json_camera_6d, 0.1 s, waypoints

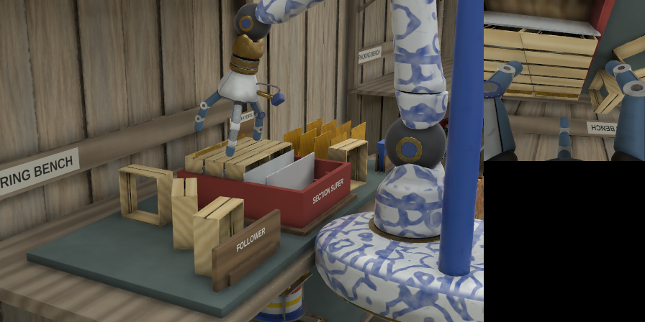R -28 -53 1413, -20 90 39, -82 6 -57, 132, tips 0 -74 146, 64 37 147, -64 37 147. Base. Camera 1373, -1 -96 -27
{"arm": {"position": [-0.028, -0.053, 1.413], "rotation": [0.540, 0.432, -0.723, -0.817, 0.061, -0.573], "gripper": 0.132, "thumb": [0.000, -0.074, 0.146], "index": [0.064, 0.037, 0.147], "middle": [-0.064, 0.037, 0.147]}, "base": [0.000, 0.000, 0.000]}

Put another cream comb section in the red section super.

{"arm": {"position": [-0.044, -0.054, 1.405], "rotation": [0.641, 0.410, -0.649, -0.736, 0.088, -0.672], "gripper": 0.132, "thumb": [0.000, -0.075, 0.146], "index": [0.064, 0.037, 0.147], "middle": [-0.064, 0.037, 0.147]}, "base": [0.000, 0.001, 0.000]}
